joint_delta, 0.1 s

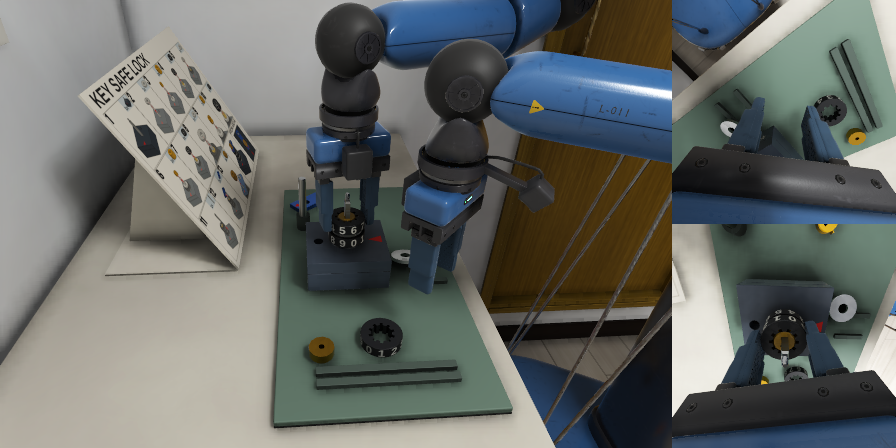R joints -25 22 68 0 -91 -77, 522 -6 100, -1 0 -100, -98 -22 1, 49. L joints -20 1 93 0 -95 -25, 425 93 84, 0 0 -100, 70 71 0, 45. Torso joints 815. Base. Camera 576 501 426, -7 -83 -55, -100 7 1

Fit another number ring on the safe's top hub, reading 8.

R500499500500502500510 B500500500
